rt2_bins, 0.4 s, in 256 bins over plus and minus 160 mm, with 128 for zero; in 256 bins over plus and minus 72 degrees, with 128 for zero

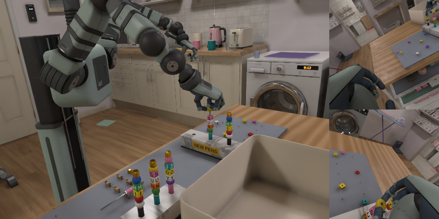R 556 -256 146, 1 27 -96, 100 -1 0, 6, tips 15 25 90, 15 50 91, 5 38 52, -8 36 47. L 472 274 218, -15 -31 -94, -91 42 0, 13, tips 14 -21 90, 14 -58 92, 5 -36 62, -8 -34 55. Base. Camera 531 -993 410, -14 94 -32, 99 13 -8

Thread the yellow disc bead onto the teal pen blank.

0 128 128 118 128 128 128 255 128 126 129 128 130 129 128 128 128 128 128 128 128 128 128 128 128 128 212 128 128 128 128 128 128 128 128 128 128 128 128 128 128 128
